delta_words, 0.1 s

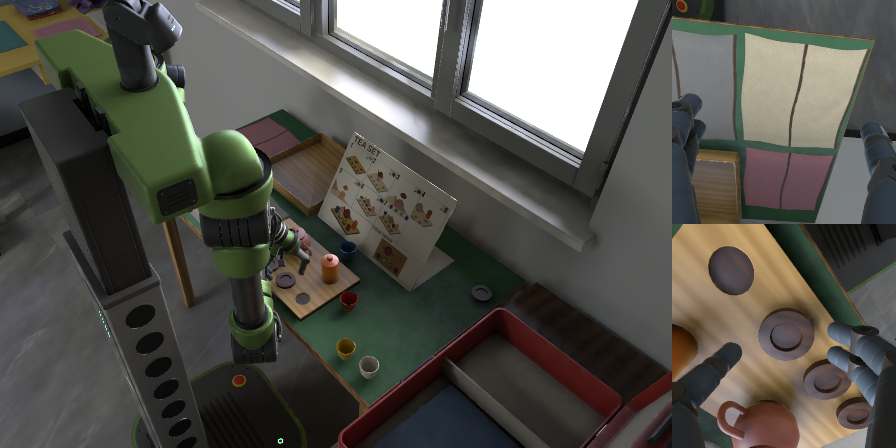R -139 1271 1142, -1 100 0, -99 -1 -10, 71, tips 0 -44 145, 12 44 147, -12 44 147. L -518 1114 1598, 0 100 0, -65 0 76, 126, tips 0 75 145, 12 -74 147, -12 -74 147. Base. Camera 1338, 0 69 73, 100 0 0

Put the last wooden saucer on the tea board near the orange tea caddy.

R right 24 up 29 near 33 tipaway 0 open 1t500499501i500500500m500500500 L right 0 tipaway 0 B500500500
